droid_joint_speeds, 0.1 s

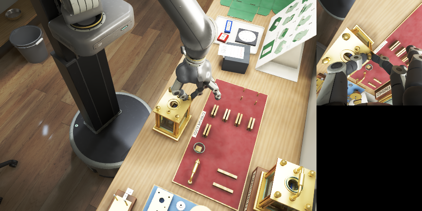R joints 16 27 27 118 -31 45 -44, 525 58 167, 0 0 -100, 57 82 0, 9, tips 0 -17 175, 30 100 175, 0 15 177, -30 97 175. Torso joints 872. Base. Camera 799 -410 885, -38 41 -83, 75 66 -1

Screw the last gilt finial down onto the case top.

[-0.39, -0.07, -0.45, 0.01, 0.34, -0.06, 1.73, 1.00, 0.000, 0.000, 0.000, 0.000, 0.000, 0.000, 0.000, 0.000, 0.000, 0.000, -0.009, 0.008, 0.000, 0.000, 0.000, 0.00]
